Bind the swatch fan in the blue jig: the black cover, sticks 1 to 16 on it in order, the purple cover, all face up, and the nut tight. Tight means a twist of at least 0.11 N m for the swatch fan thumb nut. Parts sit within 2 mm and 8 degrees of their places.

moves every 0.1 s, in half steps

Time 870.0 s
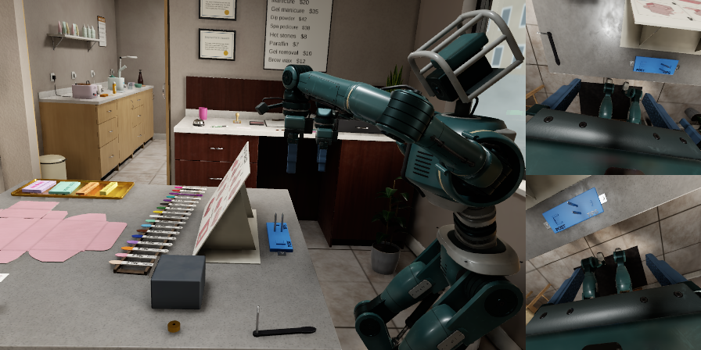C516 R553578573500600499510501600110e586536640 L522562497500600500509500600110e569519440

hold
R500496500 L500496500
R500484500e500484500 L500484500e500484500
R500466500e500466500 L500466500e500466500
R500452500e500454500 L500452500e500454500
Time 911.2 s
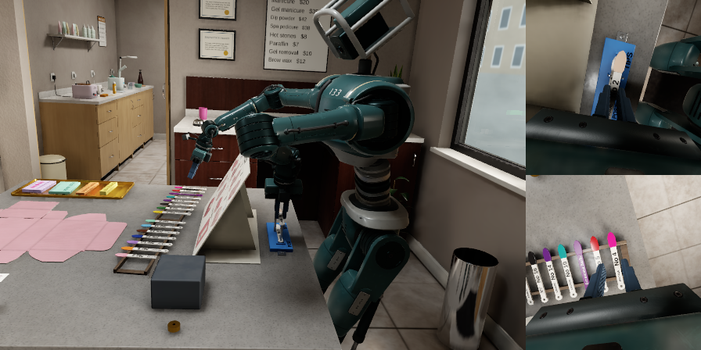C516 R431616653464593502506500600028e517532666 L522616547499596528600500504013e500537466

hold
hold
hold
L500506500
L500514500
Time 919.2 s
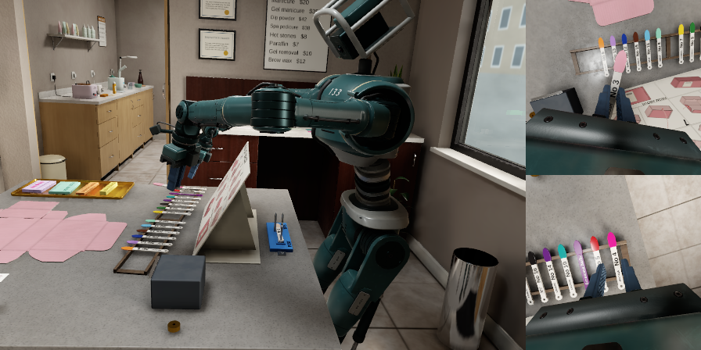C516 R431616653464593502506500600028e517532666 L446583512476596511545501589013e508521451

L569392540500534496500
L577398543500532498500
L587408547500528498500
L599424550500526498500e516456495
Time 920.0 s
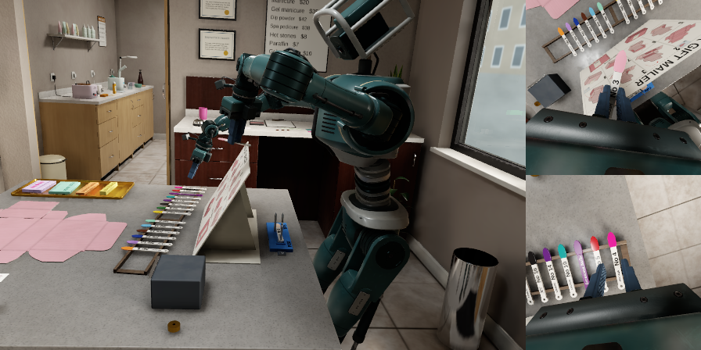C516 R431616653464593502506500600028e517532666 L487555532482597518572501570013e513504449

L622508555502506500500e492472529
L619520553502506500500
L618532555502510500500
L603556554502520500500
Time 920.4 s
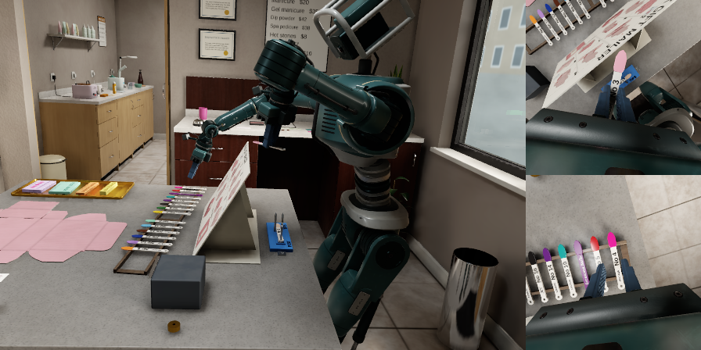C516 R431616653464593502506500600028e517532666 L511560543482596520576501565013e510499457

L583580551502532500500
L553606543502544498500e455550557
L524620535502552498500e462570542
L502628526500556500500
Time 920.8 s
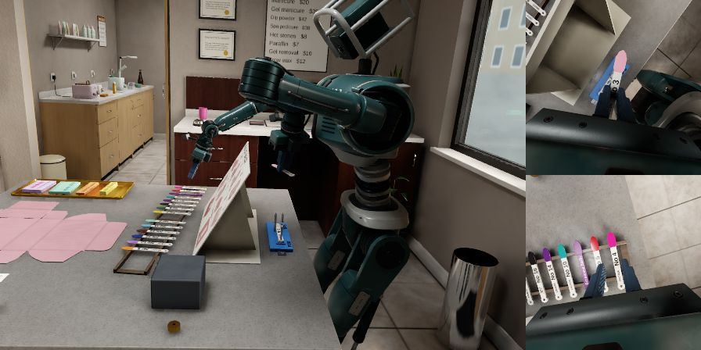C516 R431616653464593502506500600028e517532666 L521582552490596525593500537013e501508469

L489628519500556500500
L487618515500550500500
L489604511500540500500
L492576506500524500500
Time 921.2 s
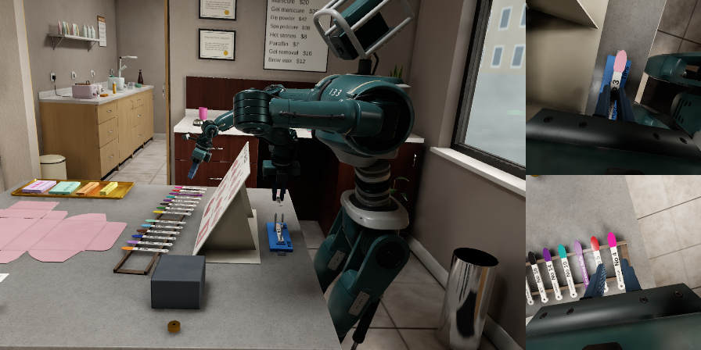C516 R431616653464593502506500600028e517532666 L519606554499596527600500505013e497525473

L496548502
L498522500
hold
hold
hold
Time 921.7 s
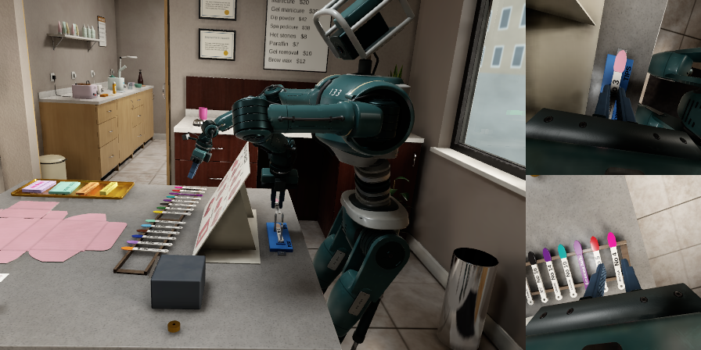C516 R431616653464593502506500600028e517532666 L519610555499596527600500504013e497529474

L505502490
L511508477502500500500
L512510471
L514510471
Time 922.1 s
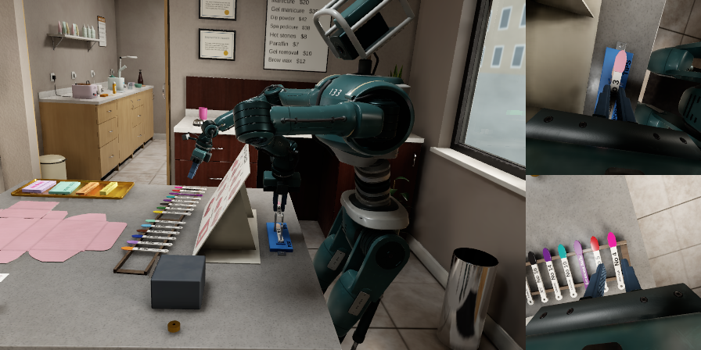C516 R431616653464593502506500600028e517532666 L520612550499596528600500504013e498530470

L511510477
L507510486
L502508494
L500506498
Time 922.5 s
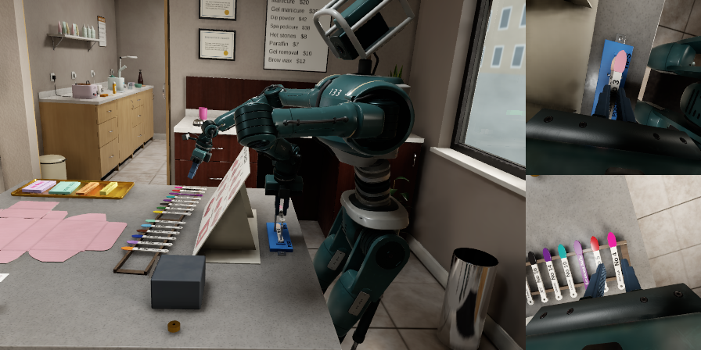C516 R431616653464593502506500600028e517532666 L522614548500596528600499504013e499531467

L500508500
L500508500
L500508500
L500508500
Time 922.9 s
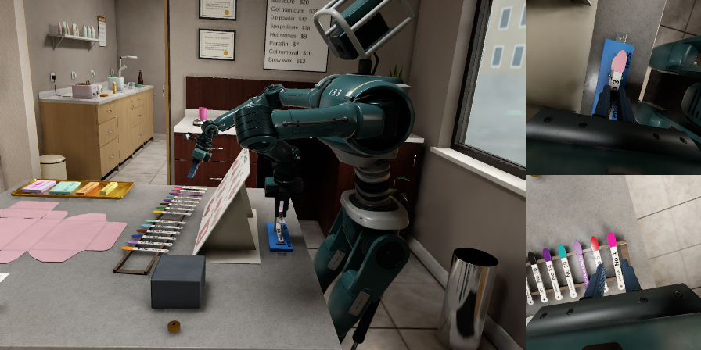C516 R431616653464593502506500600028e517532666 L522615547500596528600499504013e499532467

L500510500
L500510500
hold
hold
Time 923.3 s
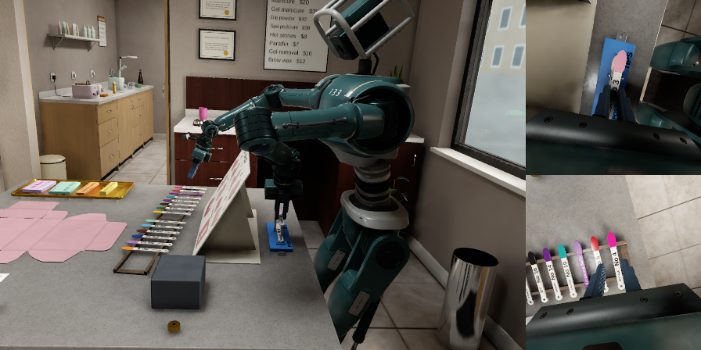C516 R431616653464593502506500600028e517532666 L522617547500596528600499504013e499533467

hold
R500508502 L498504500
R500516502 L498512500
R498532502 L500524500
R498544502 L500534500
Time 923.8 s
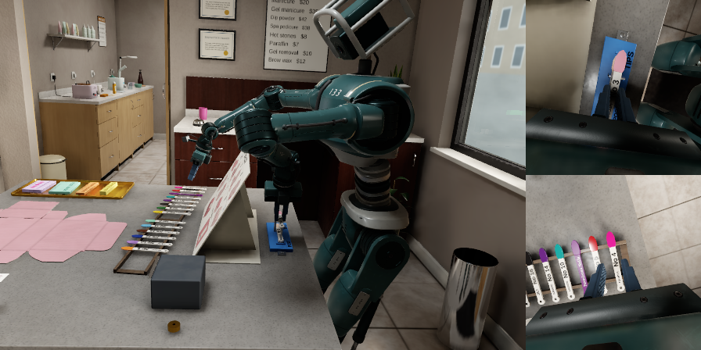C516 R431620654464593502506500600028e516534665 L522619547500596528600499504013e499535468

R498548502 L500540500
R500544502 L500542500
R500532500 L500530500
R500520500 L500518500
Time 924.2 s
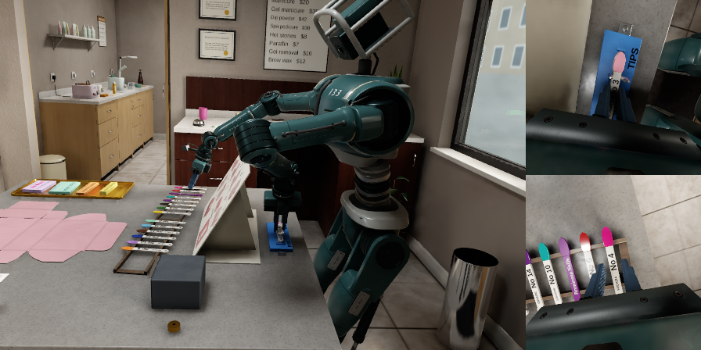C516 R431629654464593502506500600028e514539663 L522627547500596528600499503013e500541468

R500510500
R500504502500500500472 L500506498498500500516
L500504498498500500500
hold
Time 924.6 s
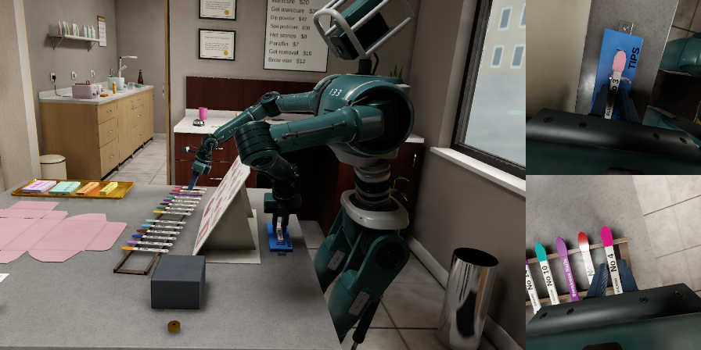C516 R431630654464593502506500600018e514539662 L522628547499596529600500503025e500542468

hold
hold
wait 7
R500498500 L500498500
R500486500 L500486500
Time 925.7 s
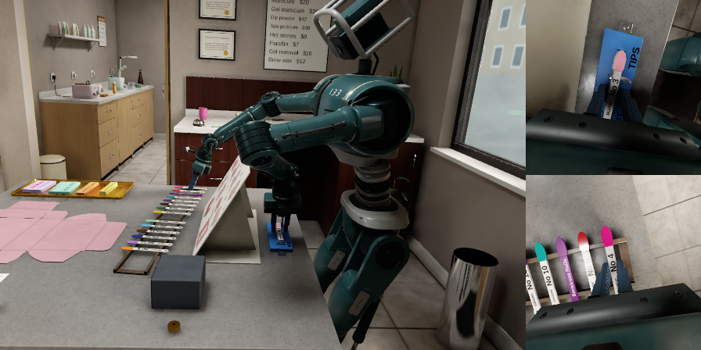C516 R431630654464593502506500600012e514539662 L522628547499596528600500503029e500541468

R504468498 L500466500
R517438491500504500500 L500436500
R535412482500508500500 L500410500500498500500
R556398473500514500500 L496388502500490500500
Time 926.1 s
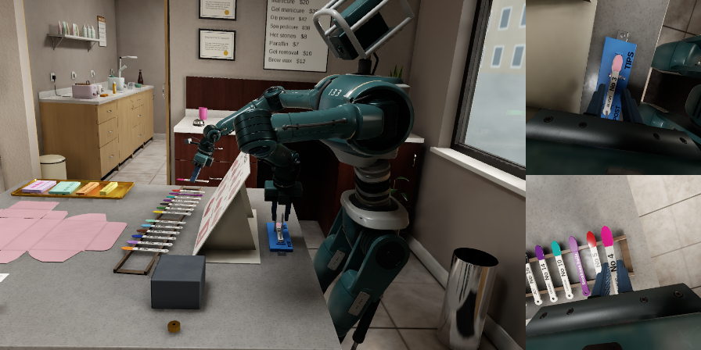C516 R433621653464593503508500600012e519532668 L522618547499596528600500504029e499533467

R574400463500518498500 L492378502502482500500e507412486
R582400459500522498500 L490370503504476500500
R582398459500522500500 L488368503504470500500
R582398461500522500500e556470527 L482368503504468502500
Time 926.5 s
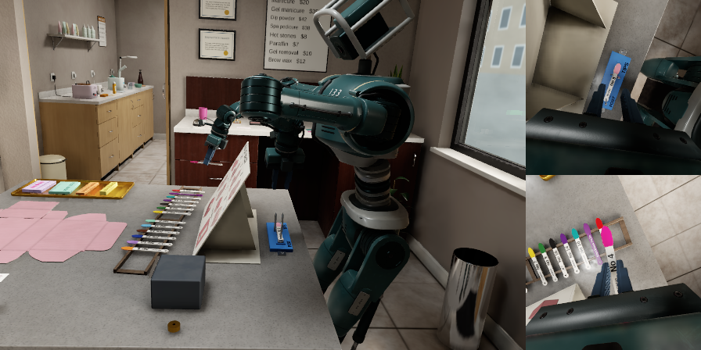C516 R450597644465593508523500597012e532524676 L519589548494595530598500520029e502514463

R584398461500522500500 L474370502502466502500
R584400459500520498500 L451382491500460500500
R584400459500520498500 L425396481500454498500e536446470
R582402459500522498500 L398432468498452496500e528470470
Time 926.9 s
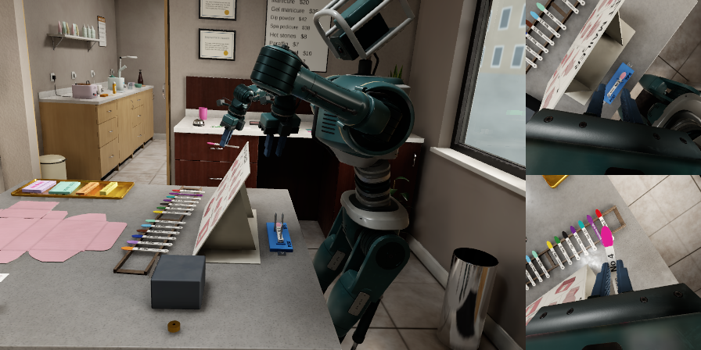C516 R465578637465593512535500594012e541520680 L512566547486595528590500543029e509501457

R583404455500524498500 L379468459496452496500e515494477
R587412443500526496500 L373500454494454496500e503510486
R588424433500526496500 L373520452494458496500e496518494
R587440419500528496500 L377538449496460496500e490526501
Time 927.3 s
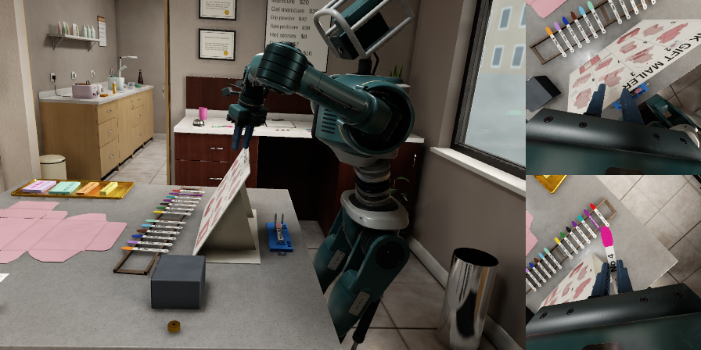C516 R485557624469593518553501585012e540513678 L484561537481596518568499573029e510501454

R585456407498530494500 L383552451496462496500e484532505
R584474395496532492500 L389566453498462496500e481536509
R579490389496532492500 L395576452498464498500
R573508383496532492500 L403586454498468498500
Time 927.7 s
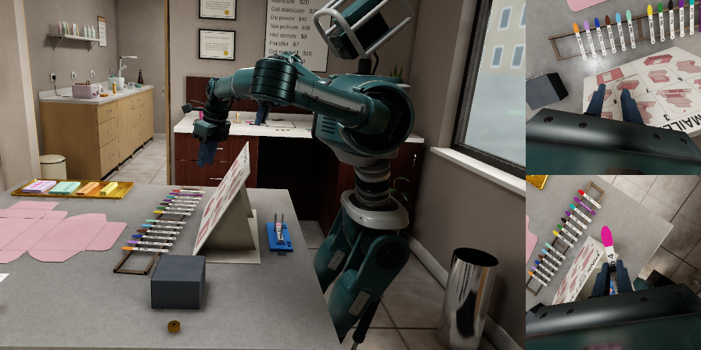C516 R502551603476594523570501571012e525497665 L461574527480597511546499589029e507509456

R569522382496534494500 L409594455498470498500
R561542382494534494500e423448356 L411598457498472498500
R553560387496536496500e431466348 L411598459498472500500
R544578395498538498500e436490342 L411600459500470500500
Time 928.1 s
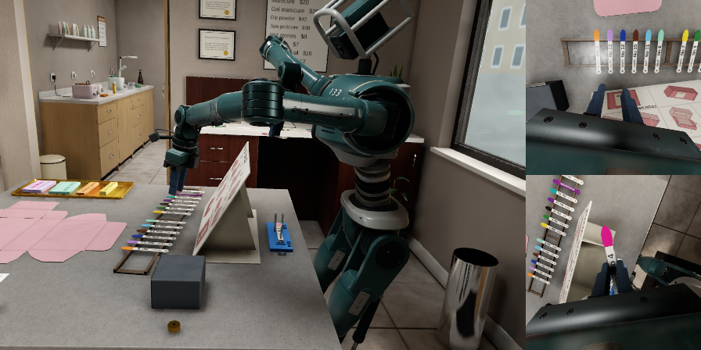C516 R514559579484595525585500552012e509486636 L442593518481598506526500597029e502520461

R534592404500538500500e442516343 L415600459500472500500
R521606415502536500500e451538355 L426594464500476500500
R514616425502534500500e462556366 L438588474500480500500
R510620431504534502500 L463568484498488500500
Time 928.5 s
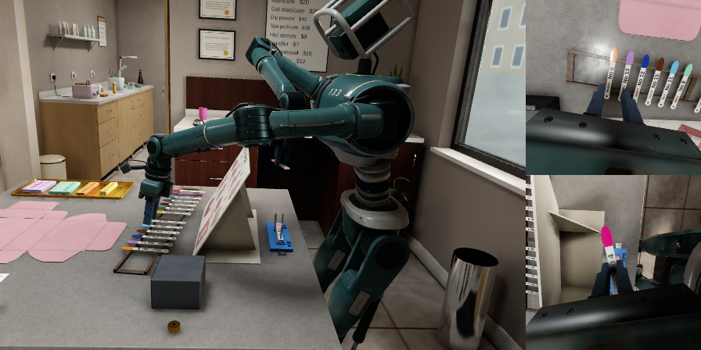C516 R519579561491595531596500529012e498492606 L426612510482598502508499600029e498534472

R508620433504532502500 L486548495
R506614440504528502500 L496524502500500502500
R505604452502524500500 L500510502
R504578470500514500500e494572460
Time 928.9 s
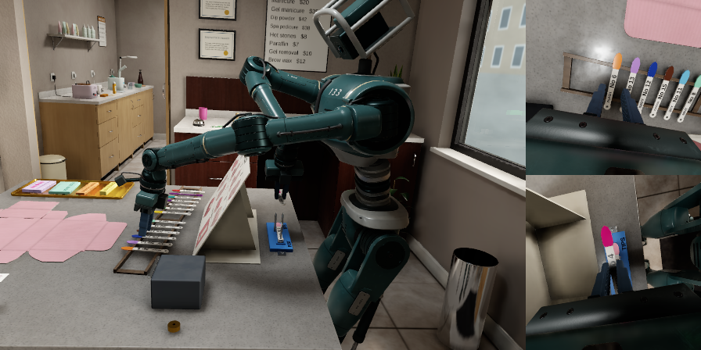C516 R520603550497593536600500508012e495509586 L424618509481598502506499600029e497539476

R503550486500506500500e491558489
R502524496e494534500
hold
R500500500
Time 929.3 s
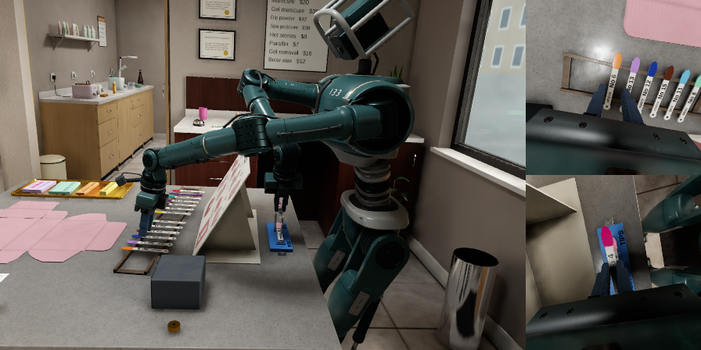C516 R520610548498593536600500505012e494517584 L425619509481598502506500600029e497539476

hold
hold
R502506496
R502512494500502500500
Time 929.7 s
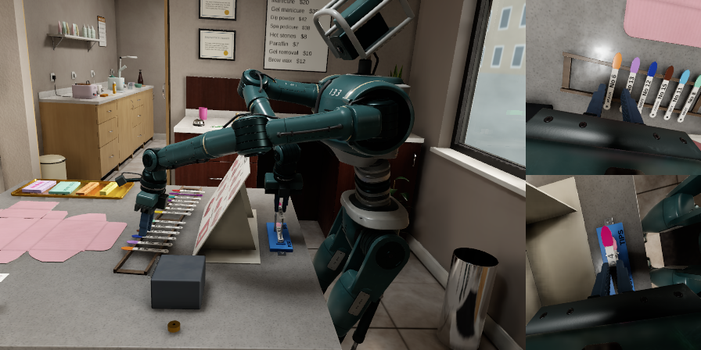C516 R520610547498593536600500505012e494517584 L425619509481598502506500600029e497539476

R502514494e498518498
R500512496e496522502
R502510498e496526504
R500510498e496522506
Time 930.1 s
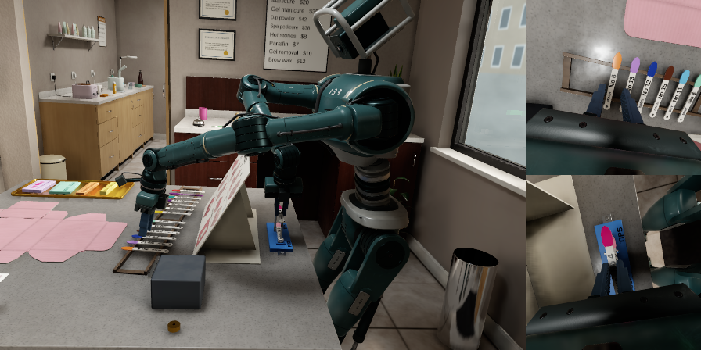C516 R520613547499593536600500504012e493521584 L425619510481598502506500600029e497538476

R500508498e498514502
R500506500e498510502
R500508500e500506498
R500510500
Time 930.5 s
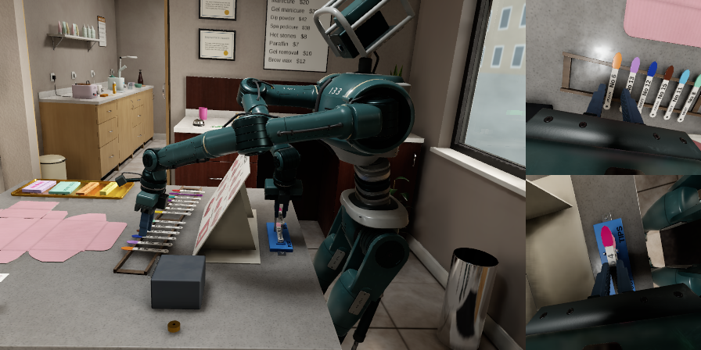C516 R520615547498593536600500504012e493524584 L425619509481598502506500600029e497538476

R500510500
R500508500
R500506500
hold
